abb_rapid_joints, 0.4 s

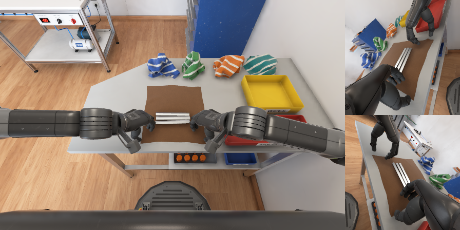R joints 48 53 -71 137 37 -68 42, 329 -104 37, -3 0 -100, 78 63 -2, 43, tips 15 19 124, 21 76 125, 4 78 125, -12 76 122, -27 78 109. L joints 74 54 -99 137 35 -58 58, 330 103 38, -3 0 -100, -78 62 2, 42, tips 15 -18 124, 21 -75 125, 4 -76 125, -13 -76 122, -28 -77 109. Torso joints 278. Base. Head 0 55. Camera 88 0 553, 53 0 -85, 0 -100 0
T_ROB_R: MoveAbsJ [48.4,52.7,-70.6,136.7,37.2,-68.3,42.4], vmax, fine, tool0;
T_ROB_R: g_MoveTo 42.8;
T_ROB_R: Set_thumb [15.1,19.3,124.2];
T_ROB_R: Set_index [21.1,76.1,125.3];
T_ROB_R: Set_middle [4.1,78.1,125.2];
T_ROB_R: Set_ring [-12.5,76.2,121.9];
T_ROB_R: Set_little [-27.4,77.7,109.2];
T_ROB_L: MoveAbsJ [74.4,54.1,-99.4,136.7,35.3,-58.3,57.6], vmax, fine, tool0;
T_ROB_L: g_MoveTo 42.1;
T_ROB_L: Set_thumb [15.0,-18.4,124.3];
T_ROB_L: Set_index [21.0,-74.8,125.2];
T_ROB_L: Set_middle [4.3,-76.2,125.1];
T_ROB_L: Set_ring [-12.7,-76.5,121.7];
T_ROB_L: Set_little [-27.8,-77.4,109.5];
Set_torso [277.7];
Set_base [0.0,0.0,0.0];
Set_head [0.1,55.0];

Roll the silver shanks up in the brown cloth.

T_ROB_R: MoveAbsJ [48.4,52.4,-71.2,136.0,37.1,-67.1,40.5], vmax, fine, tool0;
T_ROB_R: g_MoveTo 27.1;
T_ROB_R: Set_thumb [16.3,33.5,121.5];
T_ROB_R: Set_index [21.1,66.9,123.8];
T_ROB_R: Set_middle [4.1,71.5,123.7];
T_ROB_R: Set_ring [-12.5,75.2,121.9];
T_ROB_R: Set_little [-27.2,76.8,109.2];
T_ROB_L: MoveAbsJ [74.4,53.1,-99.9,136.0,35.2,-57.4,55.7], vmax, fine, tool0;
T_ROB_L: g_MoveTo 32.9;
T_ROB_L: Set_thumb [14.6,-18.9,125.0];
T_ROB_L: Set_index [21.0,-74.0,125.8];
T_ROB_L: Set_middle [4.3,-74.5,125.6];
T_ROB_L: Set_ring [-12.7,-74.5,121.7];
T_ROB_L: Set_little [-27.7,-76.8,109.4];
Set_base [-0.1,0.0,0.0];
Set_head [0.1,54.9];
